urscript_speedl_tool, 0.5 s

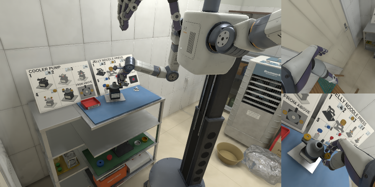R -117 538 1161, 0 100 0, -50 0 86, 23, tips 18 29 124, 24 69 125, 4 65 124, -9 40 60, -21 40 54. L 25 31 374, 0 100 0, 98 0 22, 96, tips 15 12 123, 21 -106 124, 4 -106 125, -13 -107 122, -28 -104 102. Camera 676, 3 47 88, 100 -6 0

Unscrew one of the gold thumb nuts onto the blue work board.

speedl(in_tool([0.000, 0.004, -0.003, 0.00, 0.01, 1.62]), a=5) # right
rq_move(201) # right
set_thumb([-0.006, 0.007, -0.001]) # right
set_index([-0.003, -0.009, -0.002]) # right
set_middle([0.004, 0.002, 0.001]) # right
set_ring([-0.002, 0.000, 0.012]) # right
set_little([-0.001, -0.001, 0.013]) # right
speedl(in_tool([0.002, -0.002, 0.000, 0.00, 0.00, 0.00]), a=5) # left
rq_move(0) # left
set_thumb([0.000, 0.000, 0.000]) # left
set_index([0.000, 0.000, 0.000]) # left
set_middle([0.000, 0.000, 0.000]) # left
set_ring([0.000, 0.000, 0.000]) # left
set_little([0.000, 0.000, 0.000]) # left
